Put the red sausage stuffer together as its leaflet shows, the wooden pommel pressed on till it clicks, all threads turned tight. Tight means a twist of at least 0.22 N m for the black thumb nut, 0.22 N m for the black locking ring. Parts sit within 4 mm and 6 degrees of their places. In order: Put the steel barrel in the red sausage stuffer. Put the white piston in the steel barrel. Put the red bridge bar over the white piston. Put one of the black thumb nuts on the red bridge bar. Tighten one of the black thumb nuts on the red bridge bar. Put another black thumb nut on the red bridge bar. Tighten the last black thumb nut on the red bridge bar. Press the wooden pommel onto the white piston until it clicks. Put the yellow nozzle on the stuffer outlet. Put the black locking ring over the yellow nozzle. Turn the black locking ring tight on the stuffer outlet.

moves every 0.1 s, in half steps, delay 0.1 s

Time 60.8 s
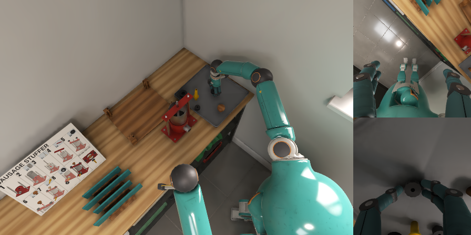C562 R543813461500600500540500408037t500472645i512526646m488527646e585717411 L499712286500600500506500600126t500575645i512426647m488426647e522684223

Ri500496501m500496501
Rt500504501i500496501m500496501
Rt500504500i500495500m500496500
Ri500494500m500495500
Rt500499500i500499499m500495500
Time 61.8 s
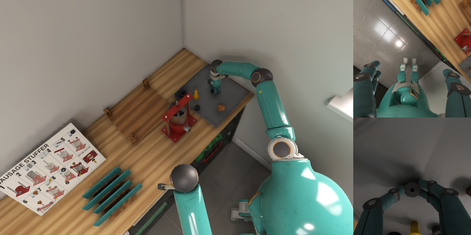C562 R543813461500600500540500408025t500478645i512520647m488519647e585717411 L499712286500600500506500600126t500575645i512426647m488426647e522684223

R500490500t500515495i500486496m500490497
R500478500m500489496
R502464499t500516494i500486495
R500456500i500485495
R500454500m500489496
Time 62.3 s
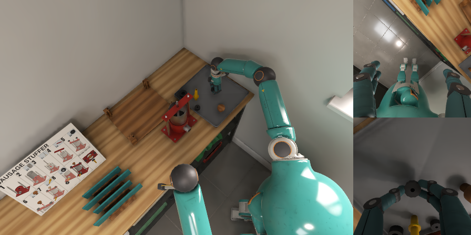C562 R543807461500600500540500408024t500479645i512520647m488519646e588715411 L499712286500600500506500600126t500575645i512426647m488426647e522684223

R500460500t500517494m500488496
R500472500i500484495
R499486498i500484494
Rt500518493
Ri500483494m500487496
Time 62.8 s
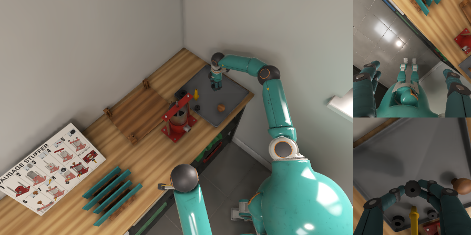C562 R543799461500600500540500408024t500479645i512520647m488519646e591712411 L499712286500600500506500600126t500575645i512426647m488426647e522684223

Rt500519493
hold
R496496499500496500500t500520492i500482493m500486495
R488490495500488500500
R473480487500472500500
R457466479500452500500
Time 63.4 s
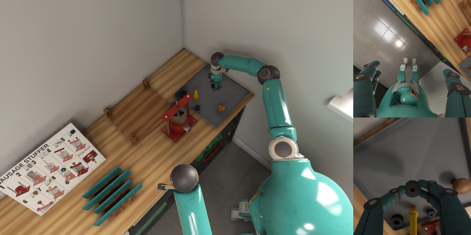C562 R542798460500600499544500410023t500479645i512520647m488519646e591712411 L499712286500600500506500600126t500575645i512426647m488426647e522684223

R442454473502434499500
R433448467502424499500
R428444464500418500500
R426442465500416500500
R425442463500416500500e453492488
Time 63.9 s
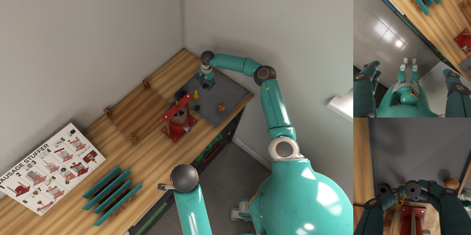C562 R526785453500600500588500452023t500479645i512520647m488519646e586712410 L499712286500600500506500600126t500575645i512426647m488426647e522684223

R425442463500416500500
R426440465500416500500
R428444464500416500500
R428444464500416500500
R427444462502416499500
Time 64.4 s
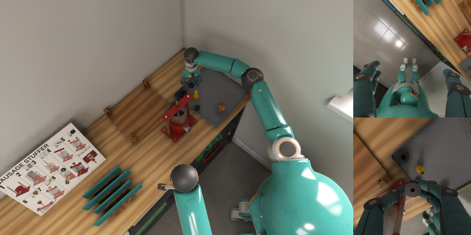C562 R506769443500600500595500530023t500479645i512520647m488519646e571710406 L499712286500600500506500600126t500575645i512426647m488426647e522684223

R432448459502416499500
R437452453500416500500
R446458449500416500500
R454464440500416500500
R463470434500416500500e482480480
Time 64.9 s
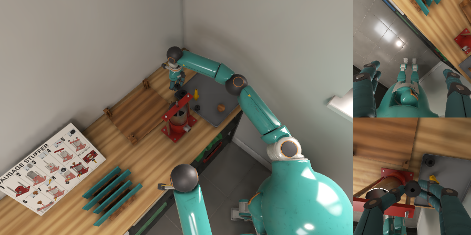C562 R488755431500600500545500589023t500479645i512520647m488519646e553708397 L499712286500600500506500600126t500575645i512426647m488426647e522684223

R469476428500416500500
R477482419501416502500
R486488413501416502500
R494492412500420500500
R498498418500428500500
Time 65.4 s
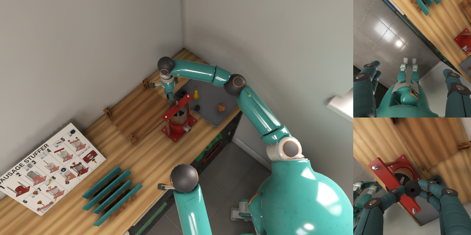C562 R480749410499600500467499594023t500479645i512520647m488519646e553704395 L499712286500600500506500600126t500575645i512426647m488426647e522684223

R500500434500444500500
R501500458499464498500
R500500477499482498500
R499502490498494501500
hold
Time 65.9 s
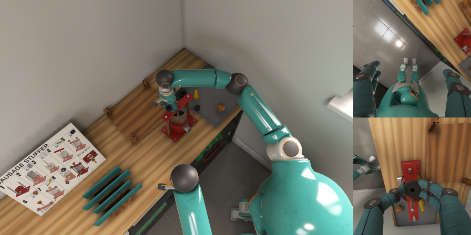C562 R480749394500600501428500570023t500479645i512520647m488519646e554703395 L499712286500600500506500600126t500575645i512426647m488426647e522684223

R501500502
hold
R497502497
R490504486
R481508478
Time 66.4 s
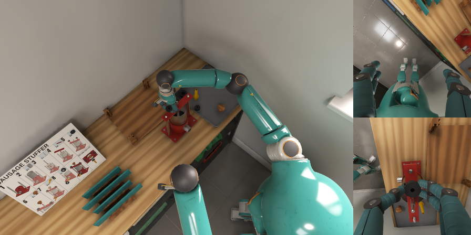C562 R480749394500600500428500570023t500479645i512520647m488519646e554703395 L499712286500600500506500600126t500575645i512426647m488426647e522684223

R477512471499500498500
R481516476
R490520488
R499520498e505500503
R502520501
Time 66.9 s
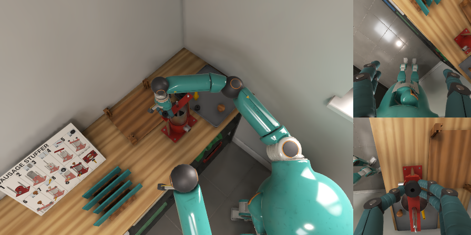C562 R475753388501600500428501570023t500479645i512520647m488519646e549705392 L499712286500600500506500600126t500575645i512426647m488426647e522684223

R501514502
hold
R502506501
hold
hold
R501504502500532500500t500518493m500487496
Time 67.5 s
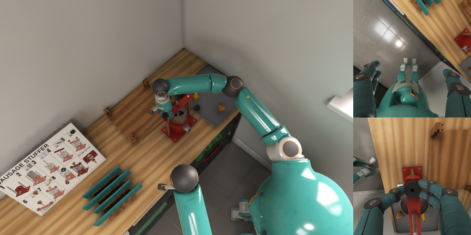C562 R475755388500600500428500570023t500479645i512520646m488519646e550705393 L499712286500600500506500600126t500575645i512426647m488426647e522684223

R501504502499568498500t500517494i500483494m500488496
R500504500499594498500t500516494i500484494m500489496
R502504499499608498500
R502504499500614500500t500515495i500485495m500490497e502490499
R502504499499614498500
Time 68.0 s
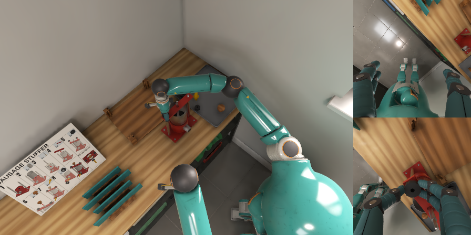C562 R475755388500600500484500599024t500479645i512520646m488519646e549705393 L499712286500600500506500600126t500575645i512426647m488426647e522684223

R502504499499614498500
R502504499499616498500m500491497
R502504499499616498500t500514495i500486495
R501504498499614498500e499492498
R501504498499614498500
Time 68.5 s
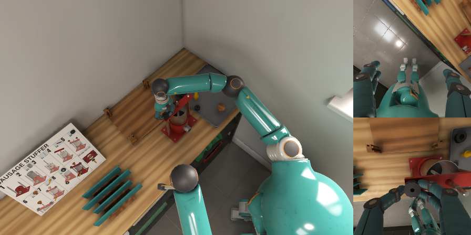C562 R475755388500600500579500561024t500478645i512520646m488519646e549703392 L499712286500600500506500600126t500575645i512426647m488426647e522684223

R499504498499614498500
R499504498500614500500
R499504498500616500500e499490498
R499504498499616498500
R499504498499614498500
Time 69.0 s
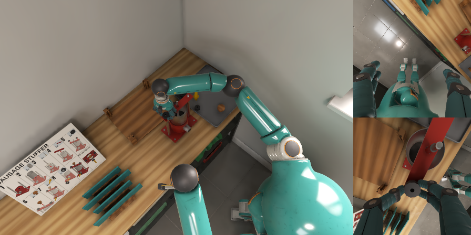C562 R475755389500600500591500460024t500478645i512519646m488519646e549701391 L500712286500600500505500600126t500575645i512426647m488426647e522684223

R499504498499614498500
R499504498500614500500
R499504498500614500500e501490496 Le500502500
R500504500498614501500
R500504500498614499500
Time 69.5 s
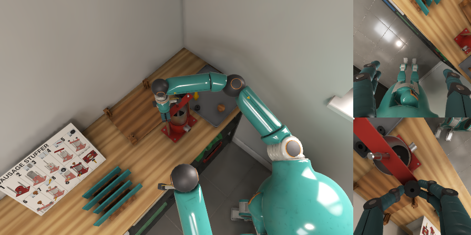C562 R475755389501600500508500400024t500478645i512519646m488519646e549699390 L500712287500600500506500600126t500575645i512426647m488426647e522684223

R500504500499616498500
R500504500499616498500
R500504500500608500500t500511496i500490497m500494498e500486494
R500504500500572500500t500504499i500497499m500498499
R500504500500532500500t500499500i500501500m500501500
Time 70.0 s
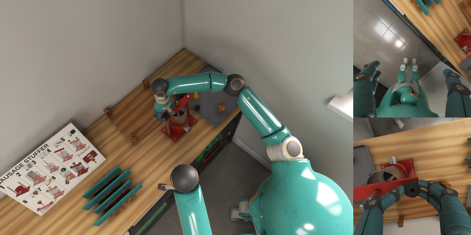C562 R475755389501600499417500444024t500478645i512519646m488519646e550697389 L499712286500600500505500600126t500575645i512426647m488426647e522684223

R500504500500510500500t500498500i500502500m500502500
Rt500497500i500503500m500503500
Rt500496500i500504500m500504500
Rt500494500i500506500m500506500
Rt500496500
